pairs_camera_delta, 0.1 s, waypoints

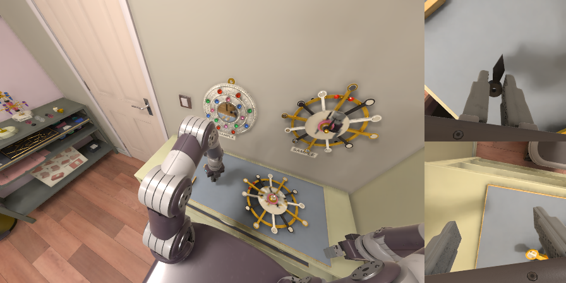R 499 436 545, 0 71 71, -100 -5 5, 94. L 11 211 812, -1 70 71, 93 -24 26, 19. Base. Camera 1609, 0 -71 -71

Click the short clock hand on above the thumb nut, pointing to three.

R: position x=+0 y=+0 z=+0 rotation rx=+0.2 ry=+0.2 rz=-0.1 | L: position x=+90 y=+17 z=-30 rotation rx=-0.7 ry=+13.0 rz=+12.0 grip=-19 | base forward=+0 left=+0 turn_left=+0.0
